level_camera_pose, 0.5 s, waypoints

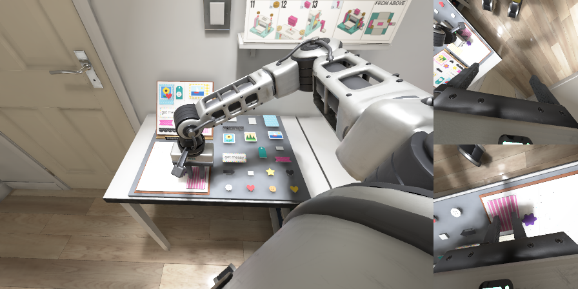R -64 445 297, 0 100 0, -100 0 3, 24. L -290 58 142, 0 100 0, -82 0 -57, 110. Base. Head -35 46. Camera 1287, 0 72 69, 100 0 0
R484611324500600500400500503024 L428515286500600500418500443110 B500500500 E500500

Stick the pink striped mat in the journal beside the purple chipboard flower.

R484614324500600500400500503024 L427515285
